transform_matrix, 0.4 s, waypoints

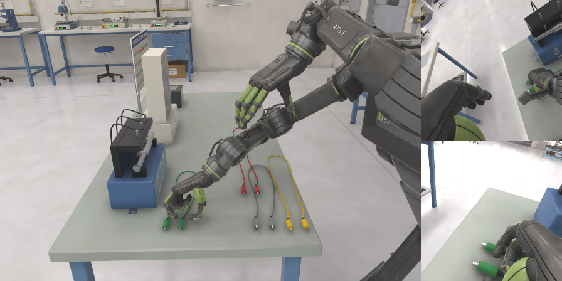R 617 -84 895, 24 40 -89, 96 -23 15, 15, tips 17 26 106, 17 68 108, 6 43 74, -10 40 66, -21 39 60. L 427 -10 1188, 0 0 -100, -100 0 0, 96, tips 15 12 123, 21 -106 124, 4 -106 125, -13 -107 122, -28 -104 102. Base. Camera 670 632 1446, -17 -89 -41, -98 20 -3
right matrix: 0.141 0.961 0.237 0.617 0.890 -0.228 0.396 -0.084 0.434 0.155 -0.887 0.895; gripper: 0.015; thumb: 0.017 0.026 0.106; index: 0.017 0.068 0.108; middle: 0.006 0.043 0.074; ring: -0.010 0.040 0.066; little: -0.021 0.039 0.060
left matrix: 0.001 -1.000 -0.003 0.427 -1.000 -0.001 0.001 -0.010 -0.001 0.003 -1.000 1.188; gripper: 0.096; thumb: 0.015 0.012 0.123; index: 0.021 -0.106 0.124; middle: 0.004 -0.106 0.125; ring: -0.013 -0.107 0.122; little: -0.028 -0.104 0.102
base: 0.000 0.000 0.000

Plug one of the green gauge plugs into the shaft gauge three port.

right matrix: 0.131 0.963 0.235 0.617 0.891 -0.218 0.398 -0.084 0.434 0.157 -0.887 0.887; gripper: 0.014; middle: 0.006 0.044 0.074
left matrix: 0.001 -1.000 -0.001 0.426 -1.000 -0.001 0.001 -0.010 -0.001 0.001 -1.000 1.188
base: 0.000 0.001 0.000
